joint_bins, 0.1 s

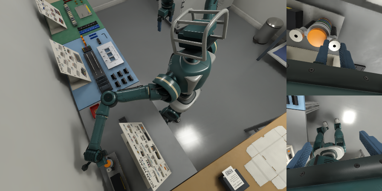R joints 153 35 -111 102 -38 99 -118, 324 -139 1352, 0 0 -100, 0 -100 0, 110. L joints 97 48 97 74 82 80 131, 107 736 1027, 0 0 -100, 95 -31 0, 25. Torso joints 488. Base. Camera -145 578 2004, 32 -31 -90, -75 -66 -5

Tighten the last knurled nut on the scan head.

128 128 128 128 128 128 128 255 130 128 129 128 126 126 83 44 128 128 128 128
